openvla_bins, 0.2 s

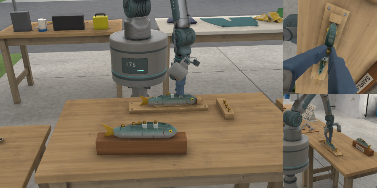R 174 -9 1262, -1 92 39, 5 39 -92, 10. Base. Camera 631, -2 -90 -44

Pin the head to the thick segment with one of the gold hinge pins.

128 128 128 128 128 128 74 128 128 128
